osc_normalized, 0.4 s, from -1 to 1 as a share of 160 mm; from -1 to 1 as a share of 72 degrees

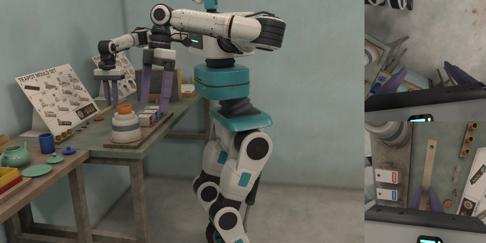R 502 -168 104, 1 0 -100, 86 -50 1, 23. L 406 421 233, 20 6 -98, -26 97 0, 128. Base. Camera 571 1492 496, -22 -93 -29, -97 24 -6

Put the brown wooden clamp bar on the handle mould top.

[-0.553, 0.087, 0.091, 0.000, 0.000, 0.000, 0.99, 0.000, 0.000, 0.000, 0.000, 0.000, 0.000, -1.00, 0.000, 0.000, 0.000]
